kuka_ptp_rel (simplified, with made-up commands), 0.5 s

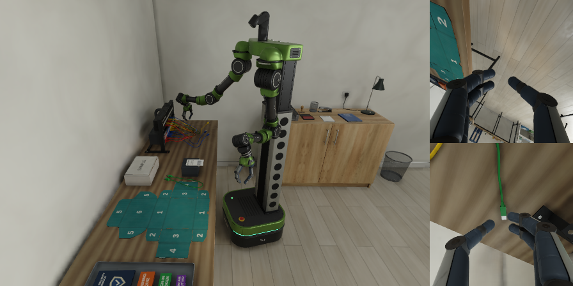R joints 45 37 51 -39 -98 -70, 446 -686 853, 3 -7 -100, 91 41 0, 22, tips 0 -20 145, 12 19 147, -12 20 147. L joints 33 -23 128 -28 -111 -35, 281 426 881, 33 34 -88, -94 6 -33, 22, tips 0 20 146, 12 -19 147, -12 -19 147. Torso joints 667. Base. Camera 691 1462 1706, -21 -86 -46, -97 24 -1

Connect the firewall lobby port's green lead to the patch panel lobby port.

R: PTP_REL {A1 0.00, A2 0.07, A3 -1.08, A4 0.38, A5 0.97, A6 0.43}
R: GRIP(22.1)
L: GRIP(21.8)
